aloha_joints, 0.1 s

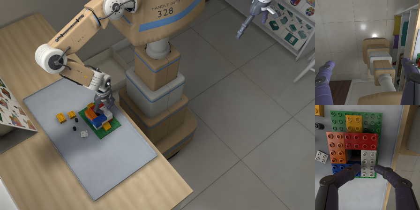R joints 30 79 -96 124 -31 -39 21, 105 -401 89, 0 1 -100, -3 100 1, 24, tips 0 -21 146, 0 20 146. L joints 139 7 -113 82 -84 50 -113, 384 141 538, 0 0 -100, 0 -100 0, 126, tips 0 75 146, 0 -74 147. Torso joints 627. Base. Camera 878 -799 1458, -39 38 -84, 62 78 6
[2.422, 0.125, -1.979, 1.432, -1.461, 0.865, -1.967, 1.00, 0.000, 0.075, 0.146, 0.000, -0.074, 0.147, 0.516, 1.386, -1.673, 2.166, -0.545, -0.687, 0.360, 0.19, 0.000, -0.021, 0.146, 0.000, 0.020, 0.146, 0.627, 0.000, 0.000, 0.000]

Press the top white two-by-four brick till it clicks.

[2.422, 0.130, -1.978, 1.436, -1.460, 0.863, -1.967, 1.00, 0.000, 0.075, 0.146, 0.000, -0.074, 0.147, 0.521, 1.394, -1.669, 2.182, -0.561, -0.692, 0.372, 0.33, 0.000, -0.029, 0.146, 0.000, 0.029, 0.147, 0.627, 0.000, 0.000, 0.000]
